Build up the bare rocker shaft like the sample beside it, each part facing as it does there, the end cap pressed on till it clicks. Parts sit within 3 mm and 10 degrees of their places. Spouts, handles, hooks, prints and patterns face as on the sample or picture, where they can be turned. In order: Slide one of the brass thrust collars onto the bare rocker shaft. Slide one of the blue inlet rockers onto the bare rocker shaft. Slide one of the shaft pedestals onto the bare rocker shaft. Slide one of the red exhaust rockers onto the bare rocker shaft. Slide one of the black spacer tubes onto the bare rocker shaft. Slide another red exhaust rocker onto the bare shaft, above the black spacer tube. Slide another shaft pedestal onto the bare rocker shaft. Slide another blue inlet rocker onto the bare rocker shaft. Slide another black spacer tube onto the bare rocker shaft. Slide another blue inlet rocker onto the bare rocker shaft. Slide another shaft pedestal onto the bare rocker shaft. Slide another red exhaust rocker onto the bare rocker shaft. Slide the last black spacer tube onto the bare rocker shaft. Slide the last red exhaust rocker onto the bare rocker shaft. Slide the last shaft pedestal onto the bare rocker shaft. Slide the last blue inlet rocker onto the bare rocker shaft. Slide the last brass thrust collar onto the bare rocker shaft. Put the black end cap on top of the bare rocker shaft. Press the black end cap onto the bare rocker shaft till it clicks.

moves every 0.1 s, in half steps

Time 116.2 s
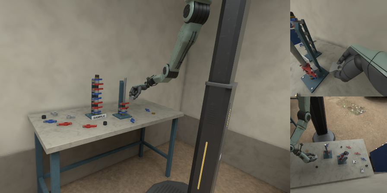C512 R480584607470579447413500549010t520537648i521577650m508554576r487552567e548516547

R500484494500508500500
R497472488500520500500
R497464482500526500500
R495460482500528500500
R495456482500530502500
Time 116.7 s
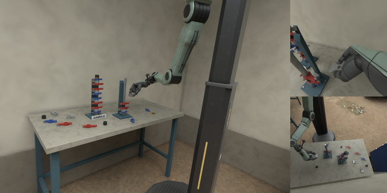C512 R478575604460579454425500566010t520537648i521577650m508554576r487552567e551524533

R495454480498534502500
R492452478498536500500
R492450476500536500500
R492448476500536502500
R492448476500536502500
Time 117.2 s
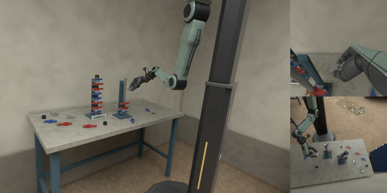C512 R476563599447579469450500586010t520537648i521577650m508554576r487552567e555531513

R492448476500536500500
R492448478498538500500
R490448479498538500500
R490448477500536500500
R490450475500536500500
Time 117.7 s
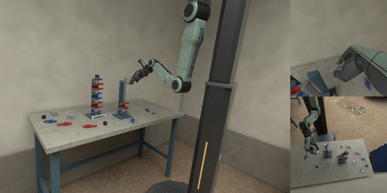C512 R473547593439579492487500599010t520537648i521577650m508554576r487552567e559533500

R490450477500538502500
R488452477500538502500
R488454475498536500500
R488456473498536500500
R486460473500538500500
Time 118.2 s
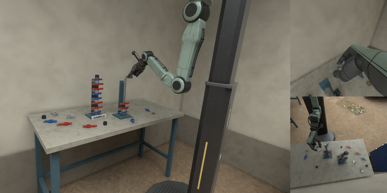C512 R470534587440578515524500597010t520537648i521577650m508554576r487552567e558533497

R484462469500538498500
R482466467498536498500
R479474463498536500500
R477482460498538500500
R477492458498536498500
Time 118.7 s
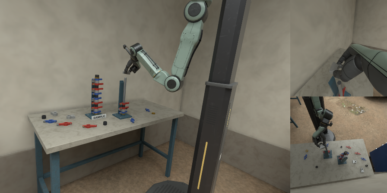C512 R466526578449578536557500582010t520537648i521577650m508554576r487552567e547532500

R477502458498536498500
R479508463498534498500
R484512477498528498500
R491514489498520498500
R496512494498514498500
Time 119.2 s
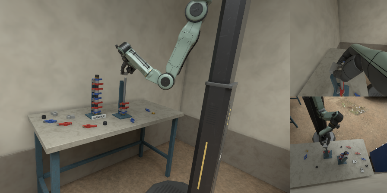C512 R462528571460579548577500564010t520537648i521577650m508554576r487552567e535529500

R500510498498510500500
R500506500500506500500
hold
hold
hold
R500508500498498500500
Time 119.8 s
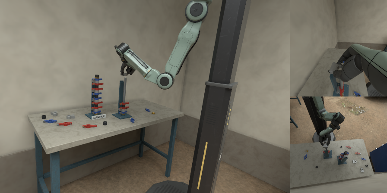C512 R462529571462579549579500561010t520537648i521577650m508554576r487552567e534529500

R500516500498496500500
R502522502
R502522500
R500524500
R500526500
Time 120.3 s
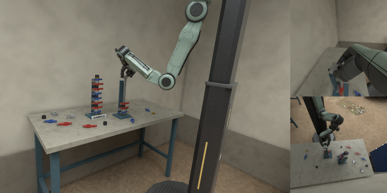C512 R462535571461579548578500562010t520537648i521577650m508554576r487552567e537530500

R498536498
R498548498
R500566498
R500582498
R498590500
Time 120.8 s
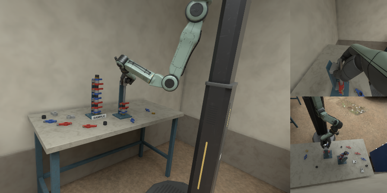C512 R462551571461579548578500562010t520537648i521577650m508554576r487552567e542531498

R498592498
R500590498
R500588500
R500582500
R500568498
